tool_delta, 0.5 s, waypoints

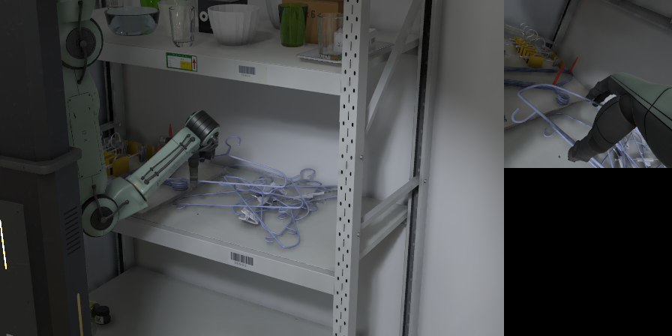R -160 769 2084, -9 95 31, 5 -31 95, 96, tips 19 -3 149, 30 113 150, 8 112 150, -13 51 68. Base. Camera 901, 0 35 94, 100 1 0

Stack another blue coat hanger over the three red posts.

R499499502500500500485t501523502i500488501m500489499r500499500 B500500500
